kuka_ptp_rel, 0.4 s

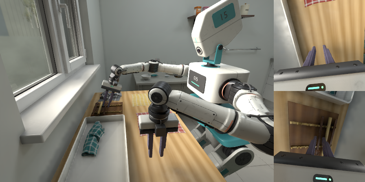R joints 98 12 -97 46 -92 75 -57, 705 -139 46, 34 0 -94, 94 2 34, 24. L joints 91 66 -75 95 -83 102 -59, 457 363 67, 0 -10 -99, -100 -1 0, 31. Torso joints 213. Base. Camera 561 803 485, -7 -94 -34, -100 8 -1

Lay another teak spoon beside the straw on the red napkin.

R: PTP_REL {A1 -1.66, A2 -0.96, A3 -0.25, A4 -2.17, A5 -0.34, A6 -1.51, A7 -1.00}
